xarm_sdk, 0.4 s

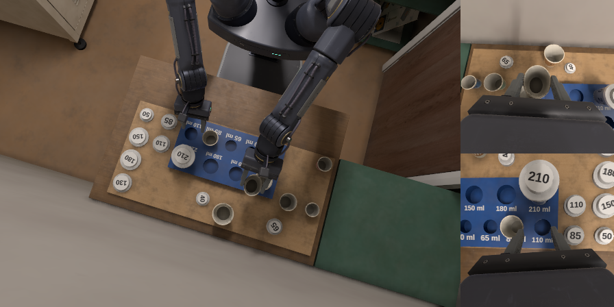R 556 -145 96, 42 4 -91, 9 -100 0, 56. L 695 102 170, 65 -4 -76, -6 -100 0, 56. Base. Camera 761 45 1119, -15 -4 -99, -29 96 0
right.set_servo_cartesian([555.5, -144.9, 96.5, -180.0, -25.0, 4.9])
right.set_gripper_position(431)
left.set_servo_cartesian([694.7, 101.8, 169.8, -179.7, -40.4, -3.9])
left.set_gripper_position(430)
base.move(0.0, 0.0, 0.0)

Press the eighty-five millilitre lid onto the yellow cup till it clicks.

right.set_servo_cartesian([549.9, -233.6, 72.4, -179.8, -20.9, 1.5])
left.set_servo_cartesian([665.1, 46.2, 134.2, -179.6, -40.3, -7.2])
left.set_gripper_position(414)
base.move(0.2, 0.0, 0.0)
